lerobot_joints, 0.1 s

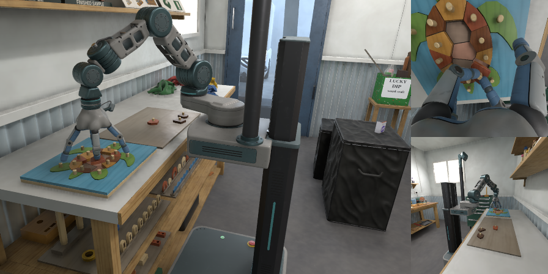R joints 22 -83 37 92 0 51 -69, 423 315 877, 0 -1 -100, -65 76 0, 5, tips 0 -12 155, 97 0 156, 0 12 156, -99 0 155. Torso joints 592. Base. Camera -183 1101 1309, 26 -89 -36, -96 -29 3
{"j1.pos": 22.1, "j2.pos": -83.3, "j3.pos": 37.1, "j4.pos": 91.8, "j5.pos": 0.3, "j6.pos": 51.4, "j7.pos": -69.5, "grip.pos": 3, "thumb_x.pos": 0.0, "thumb_y.pos": -11.7, "thumb_z.pos": 155.5, "index_x.pos": 96.7, "index_y.pos": 0.0, "index_z.pos": 155.8, "middle_x.pos": 0.0, "middle_y.pos": 12.5, "middle_z.pos": 155.9, "ring_x.pos": -99.4, "ring_y.pos": 0.0, "ring_z.pos": 155.1, "t1.pos": 591.7, "forward.pos": 0.0, "left.pos": 0.0, "turn_left.pos": 0.0}

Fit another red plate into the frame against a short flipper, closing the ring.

{"j1.pos": 22.2, "j2.pos": -83.2, "j3.pos": 38.8, "j4.pos": 92.2, "j5.pos": -0.2, "j6.pos": 49.1, "j7.pos": -69.5, "grip.pos": 0, "thumb_x.pos": 0.0, "thumb_y.pos": 4.7, "thumb_z.pos": 145.1, "index_x.pos": 96.8, "index_y.pos": 0.0, "index_z.pos": 155.7, "middle_x.pos": 0.0, "middle_y.pos": -15.5, "middle_z.pos": 136.9, "ring_x.pos": -97.0, "ring_y.pos": 0.0, "ring_z.pos": 155.8, "t1.pos": 591.7, "forward.pos": 0.0, "left.pos": 0.0, "turn_left.pos": 0.0}
